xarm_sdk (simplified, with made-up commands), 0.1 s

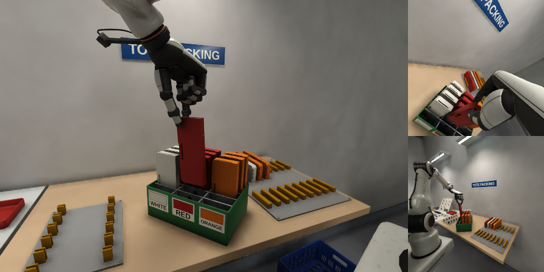R 602 95 308, -10 -11 -99, 39 -92 6, 4, tips 21 49 176, 23 84 178, 9 65 89, -14 61 80, -31 59 73. Base. Camera 146 399 395, 74 -63 -24, -64 -77 2
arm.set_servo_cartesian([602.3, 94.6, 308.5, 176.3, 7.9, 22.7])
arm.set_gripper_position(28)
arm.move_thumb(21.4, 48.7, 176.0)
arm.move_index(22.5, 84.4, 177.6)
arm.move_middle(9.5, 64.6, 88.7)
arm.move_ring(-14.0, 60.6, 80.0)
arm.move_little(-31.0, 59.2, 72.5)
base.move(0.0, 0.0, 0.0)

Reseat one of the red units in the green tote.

arm.set_servo_cartesian([601.2, 93.9, 305.4, 176.6, 7.6, 22.2])
arm.set_gripper_position(0)
arm.move_thumb(24.2, 72.8, 167.5)
arm.move_index(26.4, 59.6, 168.7)
arm.move_middle(9.4, 64.5, 88.5)
arm.move_ring(-14.1, 60.3, 80.3)
arm.move_little(-30.1, 58.6, 72.5)
base.move(-0.2, 0.1, 0.0)
